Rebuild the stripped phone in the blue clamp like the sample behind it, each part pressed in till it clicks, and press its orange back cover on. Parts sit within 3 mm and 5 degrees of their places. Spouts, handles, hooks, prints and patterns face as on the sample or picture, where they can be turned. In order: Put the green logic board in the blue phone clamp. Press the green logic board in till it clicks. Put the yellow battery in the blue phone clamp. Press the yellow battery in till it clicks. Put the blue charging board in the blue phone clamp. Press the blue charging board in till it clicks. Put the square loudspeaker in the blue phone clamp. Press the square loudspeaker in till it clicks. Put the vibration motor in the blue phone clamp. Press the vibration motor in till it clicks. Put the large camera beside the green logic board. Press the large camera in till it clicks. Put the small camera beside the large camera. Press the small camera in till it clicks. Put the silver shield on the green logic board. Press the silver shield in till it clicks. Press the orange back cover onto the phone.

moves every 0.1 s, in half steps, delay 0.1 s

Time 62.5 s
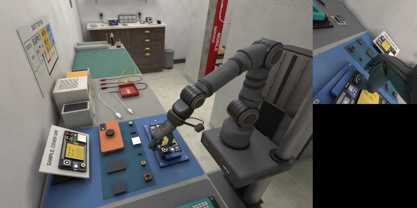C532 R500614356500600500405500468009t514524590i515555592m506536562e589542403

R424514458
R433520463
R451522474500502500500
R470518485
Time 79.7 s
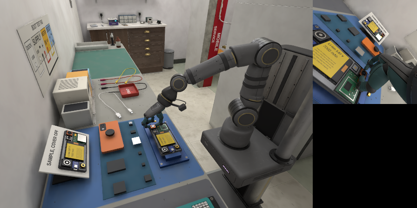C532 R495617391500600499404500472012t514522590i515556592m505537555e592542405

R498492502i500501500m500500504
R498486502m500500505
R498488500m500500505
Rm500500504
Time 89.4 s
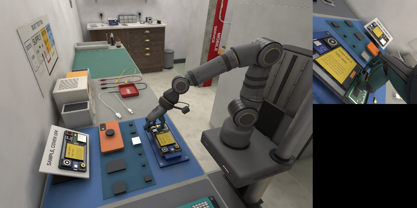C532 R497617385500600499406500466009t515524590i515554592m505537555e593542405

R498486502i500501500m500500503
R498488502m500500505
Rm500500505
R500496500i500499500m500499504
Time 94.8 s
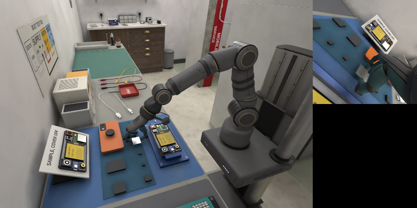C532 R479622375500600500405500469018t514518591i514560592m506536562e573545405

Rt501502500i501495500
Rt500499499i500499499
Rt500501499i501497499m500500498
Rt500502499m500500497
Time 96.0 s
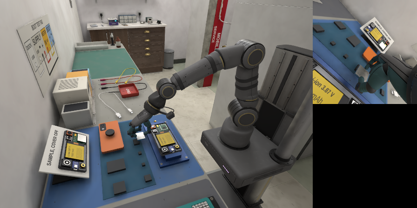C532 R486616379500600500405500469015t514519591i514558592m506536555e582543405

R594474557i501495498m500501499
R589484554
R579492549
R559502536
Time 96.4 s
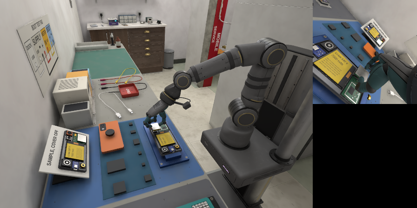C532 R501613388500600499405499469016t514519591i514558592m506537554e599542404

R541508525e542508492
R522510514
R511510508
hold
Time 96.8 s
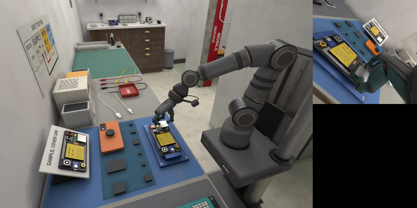C532 R506614391500600499405500469016t514519591i514558592m506537554e605543403

R500504502
hold
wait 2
R498506500498500500500
R496510501496500499500
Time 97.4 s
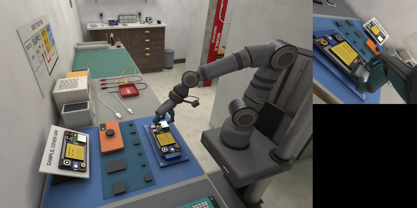C532 R506614392500600500405500469016t514519591i514558592m506537554e604543403

R496514501
R498514502494502499500
R498510502
hold
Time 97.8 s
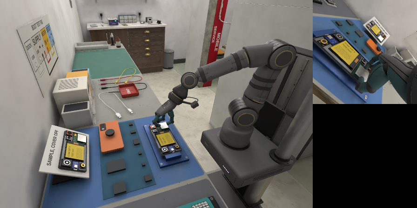C532 R506616392500600497405500469016t514519591i514558592m506537554e603543404

hold
hold
Rt500502499i501496499
Rt500501500i500499500
Rt500499500i500501500
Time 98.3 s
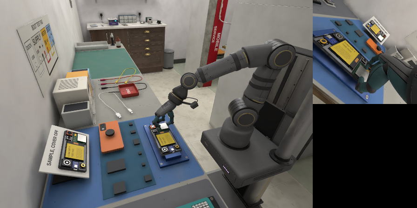C532 R506617392501600496405499470016t514519591i515558592m506537554e603543404

Rt500498500i500502500
Rt500497500i500503500
Rt500497500
Ri499503500m500500503
Rm500500505
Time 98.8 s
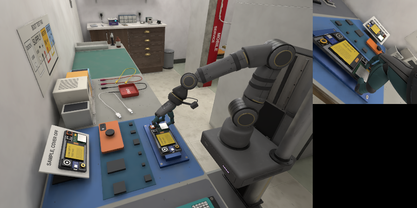C532 R506617392501600496405499470021t514516591i514561592m506537555e603543404

Rm500500505
R498498500m500500505
R500494500
R500492500
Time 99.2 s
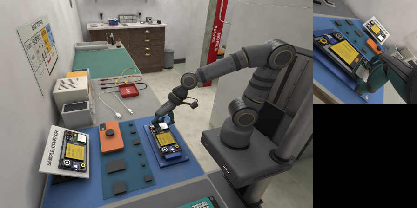C532 R506617392501600496405499470022t514516591i513563592m506537561e603543404

R500490500m500500501
hold
R498496502
hold
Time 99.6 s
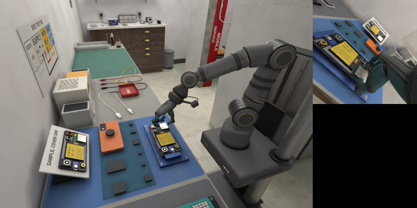C532 R506615392501600496405499470022t514516591i513563592m506537562e604543404

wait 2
Rt500503500i501497500
R500502500502500500500t500506500i501495500
R500502500504500501500i501495500
R500502500i500495500
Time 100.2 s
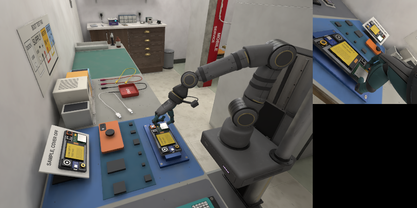C532 R506616392500600497405500470015t514520591i514558592m506537562e604543403

R500502500504500501500i500495500
R498504500504500501500t500501500
R498510500t500502500
R498516500t500503500
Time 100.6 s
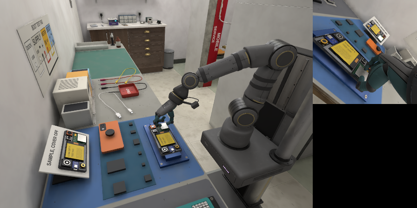C532 R506616392500600499405500470010t514522591i515554592m506537562e604543403

R500524500t500500499i500498499
R500530500t501502499i501496499m500500499
R500536500t501505498i501493498m500500497
R500538500t501506499i501493499
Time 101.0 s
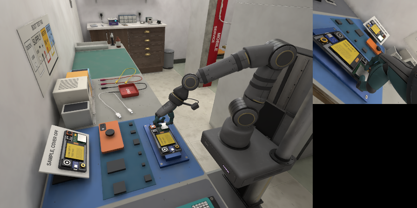C532 R506617392499600499405498470006t514525588i515551589m506537561e603543403

Rm500500497
Rm500500497
Ri500497502
hold
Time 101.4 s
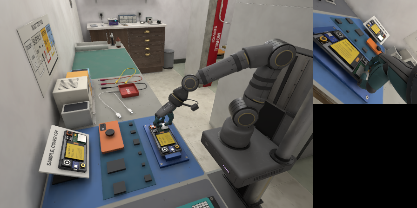C532 R506618392498600499405498470002t515529586i516549587m506537557e603543404

Ri500499503m500500498
Rt500499503i499500503m500500498
R504518501t500498503i499502503
R504496501t499492505i498508504m500500502
R494482499501502496500t498485505i497516504m500499506
R476474496496510497500t497483504i497518504m500499506
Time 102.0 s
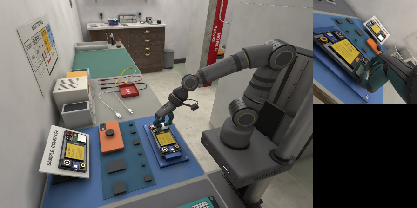C532 R506617392500600499405500470009t514524589i515555590m506537557e603543403

R459476494492522497500t498486502i498514502m499500505
R447482492488532496500t499493500i499506500
R443488491486540498500t501497500
R441492491486546500500
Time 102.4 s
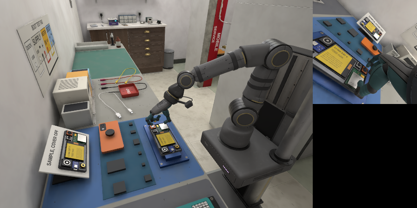C532 R499614390501600494401500485029t512511591i513568591m505536562e598543403

R443494491484548500500
R443494491484548501500
R443496491484548501500
R441496491483548503500
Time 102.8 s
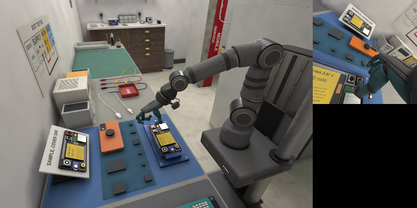C532 R489613389499599486401500512029t513511591i513568591m505537562e590542403

R441498491483548505500
R443498491483548505500
R443498491485548508500
R443500491485548508500
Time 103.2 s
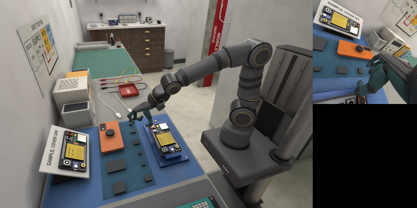C532 R480612387492597478407501537029t513511591i513568591m505537562e582543405

R443500491486550510500
R443500491486550510500
R445500489486550510500
R445500489486548510500
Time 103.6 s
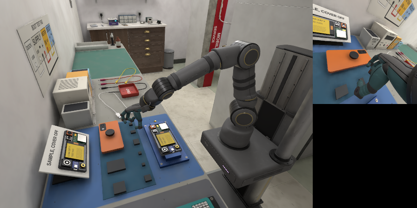C532 R470612385480595474421500561029t513511591i513568591m505537562e573545406

R445502489488548512500
R445504489490548513500
R445504489490548515500
R443506487492548515500
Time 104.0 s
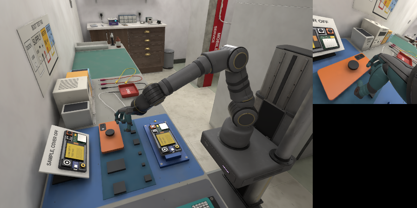C532 R461613383468591475440501580029t513511591i513568591m505537562e563549405

R449506488492546515500
R459508492494542513500e447534480
R471508493496534512500
R482508497497524508500
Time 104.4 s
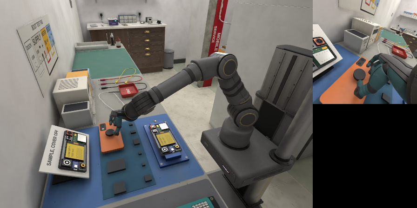C532 R453614382456588481461500592029t513511591i513568591m505537562e554554401

R490506496
R496504499500506502500
R498500500
hold
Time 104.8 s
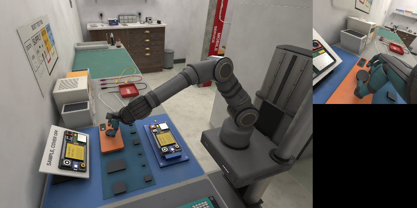C532 R452614381453587483467500594029t513511591i513568591m505537562e553556400

hold
R500506502
R500512502
R500516502
R500518500
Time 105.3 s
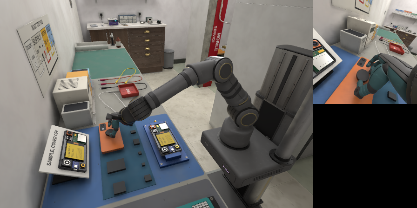C532 R452616381453587484467500594029t513511591i513568591m505537562e552556400

R500516500
R500514500
R500510502
hold
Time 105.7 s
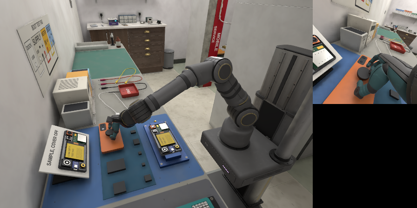C532 R452618381453587483467500594029t513511591i513568591m505536562e552557400

hold
Rt500503499i500497500
Rt501506499i501495500
Rt501505500
Ri500495500
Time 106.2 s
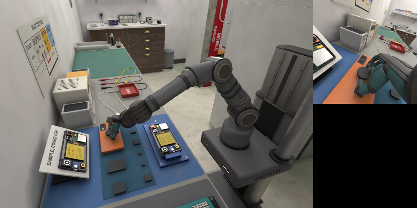C532 R452618381453587484467500594023t514515590i514564591m505536562e552557400

Rt500502500i500495500
Rt499497500i500495500
Rt499498500i500499500
Rt500502500i500498499m501500499
Rt501505499i501495498m501500497
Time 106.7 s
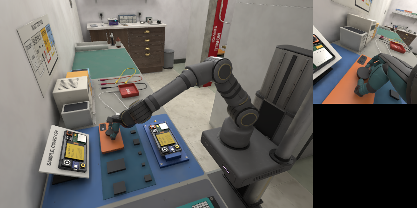C532 R452618382453587484467500594021t513515591i514561591m505536561e552557400

Rt501506499i501494498
Ri501493499m500500497
R498492500t500503500i500496500m500500497
R502484498t500502500
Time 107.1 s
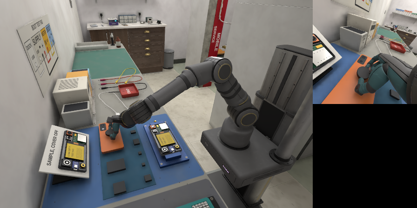C532 R452618382453587483467500594019t513516591i514560591m506536558e552557400

R516478499m500500498
R537474498500502500500t500502499m500501498
R565474496m500501499
R588476492t500503498
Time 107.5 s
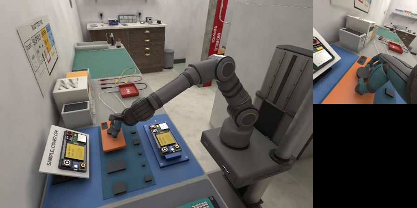C532 R457615381453587484467500595020t513517591i514560592m506537555e556553400

R607480490t500504498i501495498m500500499
R617482490i501494498
R621486491t500505498i501493497m500500498
R623488491i501492497
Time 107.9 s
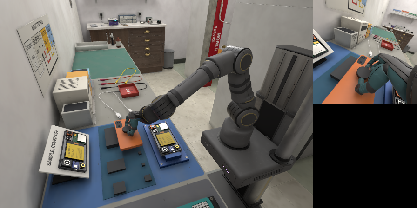C532 R475612379452586484467500595019t513517591i514560592m506537554e571546401

R623490489t500506498
R621492489
R611496491500502498500
R594498492
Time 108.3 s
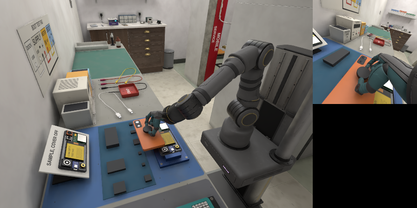C532 R495610377452586484468500595019t513517591i514560592m506537553e588542402

R572502495
R549504496
R529506496
R514506498t500504499i501494498
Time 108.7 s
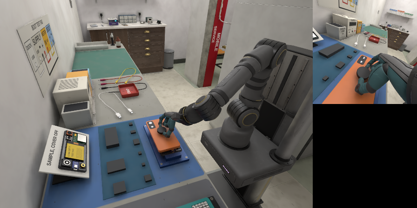C532 R505611376452587484468500595019t513517591i514560592m506537553e596542403

Rt500502499i501496499
Rm500500501
hold
Rm500500502
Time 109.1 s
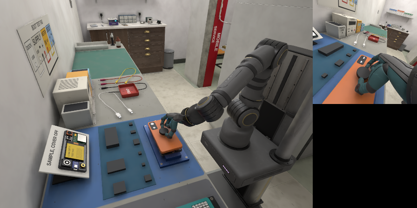C532 R506611376453587484468500595019t513517591i514560592m506537554e596542403

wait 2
R500506502498502500500
R501512504
R501516504
R500516502
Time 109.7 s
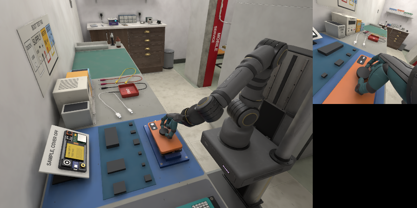C532 R506612377453587484469501595019t513517591i514560592m506537555e596542403

R500510502
hold
hold
hold
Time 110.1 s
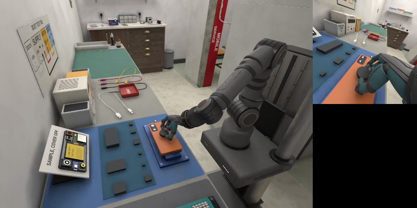C532 R506614377453587484469501595019t513517591i514560592m506537555e595542403

R498508500
R498518500
R498524502
R500528502
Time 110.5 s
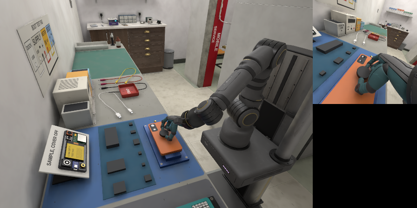C532 R506615377452586484469501595019t514517590i515560591m506537555e595542402

R498530502i500495499
R496532499t498503500m500500499
Rt499504500
R496526501t498505500i500494500m500500499
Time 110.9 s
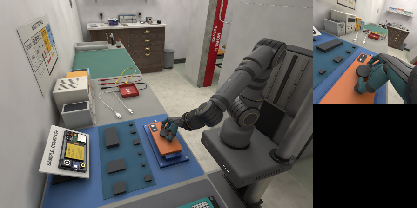C532 R506616377452586483469501595019t516518589i515560590m506538554e594542402

R496512501t498505500i500493500
R496498501m500500499
R496488501
R496482501
R498484502500502500500
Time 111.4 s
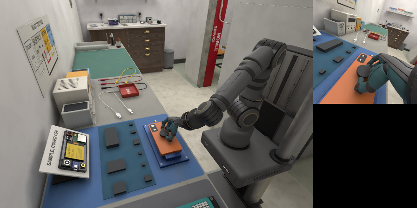C532 R506615377453587484469501595019t514518590i514560591m506538553e595542403

hold
R498492502
Rt502506497i501493496
hold
hold
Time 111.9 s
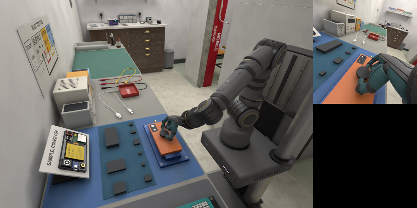C532 R506615377453587484470501595019t513517591i514560592m506538553e595542403

Rt501503499i501496499
Rt500500501i500500501
Rt500499500i500501500
Rt500498500i500502500
Rt500498499i500502499
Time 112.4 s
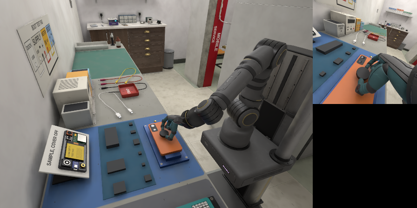C532 R506614377452586484470501595022t512516592i514561593m506538553e595542403

Rt500497499i500503499
Rt499493499i499507499m500499503
Rt499495500m500500505
Rt500498500m500500505
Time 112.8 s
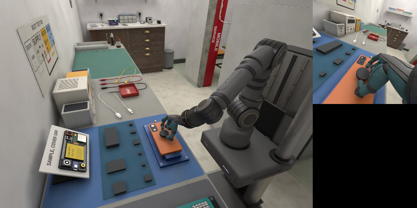C532 R506614377452586484470501595030t512510591i513567592m506537555e596542403

Rt501500500m500500505
R498496500m500499504
R500486500m500499504
R502470502
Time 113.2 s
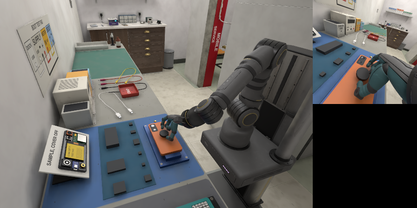C532 R506613377452586484470501595030t513510591i513569591m506536561e596542403

R508450503
R511436506
R513428506
R515432506
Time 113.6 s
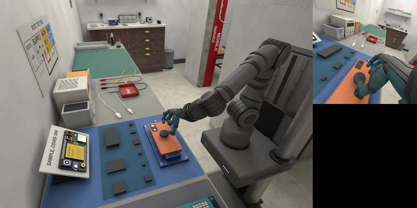C532 R508604377452586484470501595030t513510591i513569591m506536562e601543404

R515438506
R513452506
R508470503
hold
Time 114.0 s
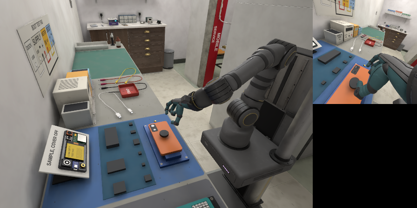C532 R510595378452586484470501595030t513510591i513569591m506536562e606543405

hold
hold
hold
hold
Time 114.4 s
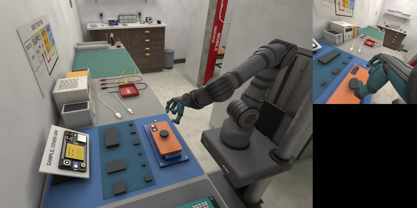C532 R510595378452587484470501595030t513510591i513569591m506536562e606544405

hold
hold
hold
hold
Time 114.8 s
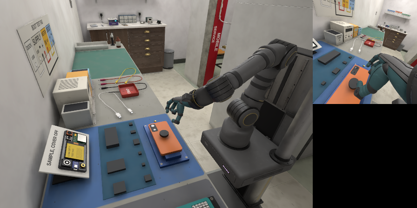C532 R510595378452587484470501595030t513510591i513569591m506536562e606544405

done
